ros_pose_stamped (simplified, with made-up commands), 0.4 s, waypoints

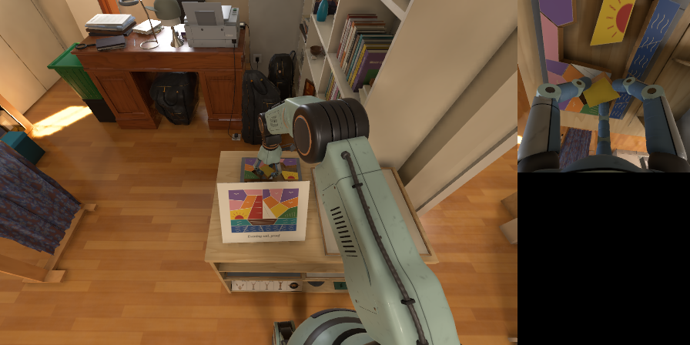R 598 160 77, 0 0 -100, -96 30 0, 38, tips 0 -29 146, 20 12 145, -25 15 147. Base. Camera 43 209 798, 60 -1 -80, -1 -100 0
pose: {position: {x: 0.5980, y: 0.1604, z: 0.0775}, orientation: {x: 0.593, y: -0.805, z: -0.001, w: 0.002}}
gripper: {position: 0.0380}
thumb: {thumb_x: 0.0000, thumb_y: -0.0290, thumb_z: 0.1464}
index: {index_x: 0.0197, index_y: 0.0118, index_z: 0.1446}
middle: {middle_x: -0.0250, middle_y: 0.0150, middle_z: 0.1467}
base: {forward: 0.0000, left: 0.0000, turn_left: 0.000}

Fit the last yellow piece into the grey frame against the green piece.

pose: {position: {x: 0.6187, y: 0.1974, z: 0.0671}, orientation: {x: 0.633, y: -0.774, z: -0.002, w: -0.001}}
gripper: {position: 0.0228}
thumb: {thumb_x: 0.0000, thumb_y: -0.0225, thumb_z: 0.1441}
index: {index_x: 0.0186, index_y: 0.0114, index_z: 0.1444}
middle: {middle_x: -0.0180, middle_y: 0.0049, middle_z: 0.1435}
base: {forward: 0.0000, left: 0.0002, turn_left: 0.000}
